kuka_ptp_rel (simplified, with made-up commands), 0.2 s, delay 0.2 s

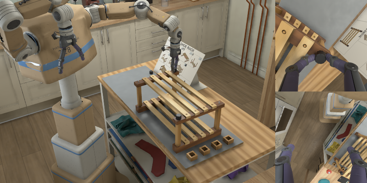R joints 145 28 -99 117 -84 50 87, 284 -199 526, 0 0 -100, 0 100 0, 126, tips 0 -74 146, 0 74 147. L joints 98 34 -130 49 -66 28 28, 480 459 240, 0 0 -100, -16 99 0, 20, tips 0 17 145, 0 -20 146. Torso joints 748. Base. Camera 1249 -1102 1161, -48 70 -53, 84 53 -5

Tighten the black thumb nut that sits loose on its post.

R: PTP_REL {A1 0.05, A2 0.04, A3 0.02, A4 0.03, A5 -0.03, A6 0.04, A7 -0.01}
L: PTP_REL {A1 -0.18, A2 0.19, A3 0.87, A4 -0.21, A5 -0.65, A6 -0.50, A7 -8.76}
L: GRIP(4.9)
